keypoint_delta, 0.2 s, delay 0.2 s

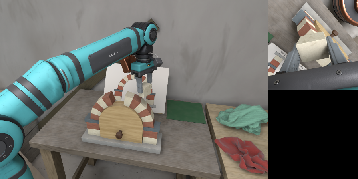R 52 359 677, 6 100 -5, -68 0 -73, 50. Base. Camera 696, 1 48 88, 100 -2 0

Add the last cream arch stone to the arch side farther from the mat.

R375517542504496504563496490
